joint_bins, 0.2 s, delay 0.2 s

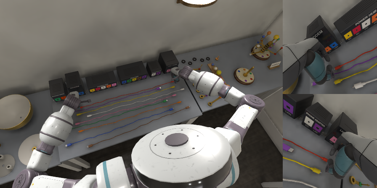R joints 58 66 -61 99 42 -54 43, 685 -460 47, -8 -10 -99, 100 -6 -8, 5, tips 24 40 133, 27 76 135, 8 55 93. L joints 47 53 -42 108 32 -73 44, 679 334 79, -7 9 -99, -100 -7 7, 5, tips 24 -40 133, 27 -76 135, 9 -54 93. Torso joints 518. Base. Camera 52 148 1269, 42 -21 -88, -33 -94 7

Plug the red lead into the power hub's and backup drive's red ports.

128 127 128 126 128 128 127 11 128 128 128 128 128 128 128 128 128 127 126 127 125 126 130 128 11 128 128 128 128 128 128 128 128 128 128 128 128 128
